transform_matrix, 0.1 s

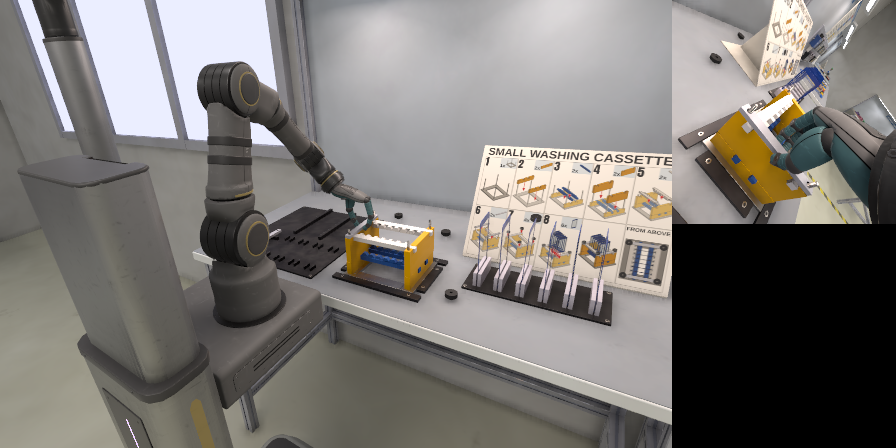R 398 -69 111, 1 -12 -99, 17 -98 12, 12, tips 10 29 104, 18 54 106, 3 52 107. Base. Camera -356 -546 502, 74 55 -40, 56 -82 -8
matrix: 0.986 0.168 0.006 0.398 0.168 -0.979 -0.116 -0.069 -0.014 0.115 -0.993 0.111; gripper: 0.012; thumb: 0.010 0.029 0.104; index: 0.018 0.054 0.106; middle: 0.003 0.052 0.107
base: 0.000 0.000 0.000

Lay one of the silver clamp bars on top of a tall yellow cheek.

matrix: 0.986 0.168 0.008 0.397 0.168 -0.979 -0.112 -0.062 -0.011 0.112 -0.994 0.126; gripper: 0.015; thumb: 0.010 0.027 0.104; index: 0.018 0.056 0.106; middle: 0.003 0.054 0.107
